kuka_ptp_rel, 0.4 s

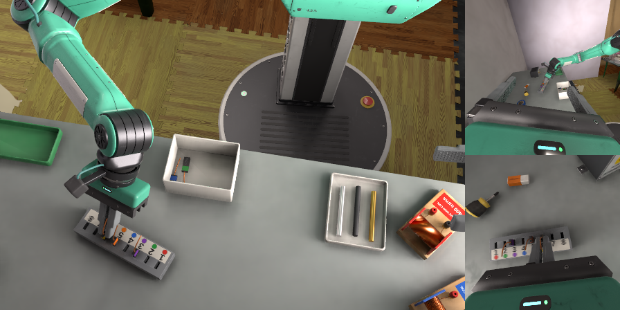R joints 27 62 -29 120 -142 86 62, 588 -424 37, 51 -22 -83, -40 -92 0, 4. L joints 44 13 -6 106 101 -86 126, 581 80 323, -3 -100 -7, -93 5 -36, 110. Torso joints 548. Camera 839 -181 903, -43 -3 -90, -8 100 0

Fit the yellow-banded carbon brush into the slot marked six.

R: PTP_REL {A1 -0.15, A2 0.08, A3 0.00, A4 0.01, A5 0.01, A6 -0.18, A7 -0.03}
R: GRIP(18.9)
